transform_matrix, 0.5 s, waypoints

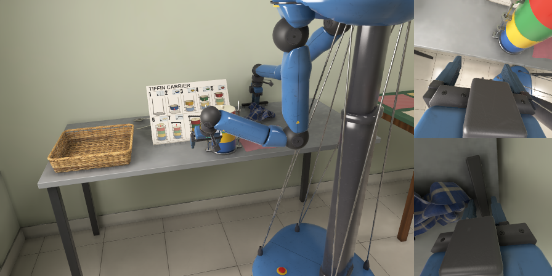R 640 -499 28, 15 -12 -98, 76 -62 20, 36. L 406 288 116, 50 -40 -77, -63 -78 0, 94. Base. Camera -415 1242 715, 59 -69 -42, -77 -63 -4
right matrix: 0.633 0.759 0.155 0.640 0.774 -0.621 -0.123 -0.499 0.003 0.198 -0.980 0.028; gripper: 0.036
left matrix: 0.596 -0.629 0.500 0.406 -0.482 -0.778 -0.404 0.288 0.643 0.000 -0.766 0.116; gripper: 0.094
base: 0.000 0.000 0.000

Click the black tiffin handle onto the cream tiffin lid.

right matrix: 0.633 0.758 0.157 0.641 0.774 -0.621 -0.125 -0.499 0.003 0.200 -0.980 0.023; gripper: 0.000
left matrix: 0.596 -0.629 0.500 0.405 -0.482 -0.778 -0.404 0.288 0.642 0.000 -0.766 0.116
